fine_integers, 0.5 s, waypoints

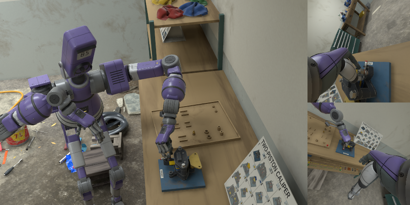R 481 -54 1089, 0 1 -100, 67 74 0, 96, tips 15 -12 123, 21 106 124, 4 106 125, -13 107 122. L 573 266 914, 38 13 -91, -40 91 -4, 10, tips 16 -30 124, 16 -63 125, 7 -45 63, -10 -43 56. Base. Camera 1690 -210 2014, -78 30 -55, 40 91 -7
48136,-5444,108918,-11339,-29272,-98,9600,1496,-1203,12307,2111,10564,12424,396,10633,12532,-1253,10668,12163,57269,26588,91412,-5747,26663,701,967,1631,-2951,12438,1582,-6341,12548,681,-4496,6261,-1007,-4256,5610,0,0,0

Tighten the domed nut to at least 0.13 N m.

48140,-5447,108920,-11342,-29275,-99,9600,1492,-1201,12307,2112,10562,12425,393,10631,12533,-1256,10666,12164,57273,26380,91326,-13696,23895,2445,1049,1525,-2788,12434,1634,-6484,12542,680,-4396,6861,-1007,-4156,6110,-2,2,1
